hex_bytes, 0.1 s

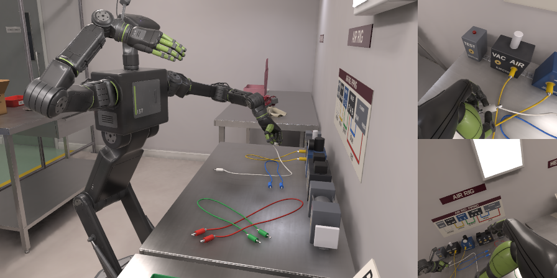R -126 39 1152, 60 56 57, 73 -10 -68, 96, tips 15 -12 123, 21 106 124, 4 106 125, -13 107 122, -28 104 102. L 296 460 1473, -2 82 -57, -78 -37 -50, 2, tips 18 -34 107, 19 -56 108, 7 -44 63, -10 -43 56, -22 -42 51. Base. Camera 520, 0 28 96, 100 0 0

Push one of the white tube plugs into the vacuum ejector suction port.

80080080080080080000080080080080080080080080080080080080080080080082E7B180684B86B700FFF800800800800800800800800800800800800800800800800800800
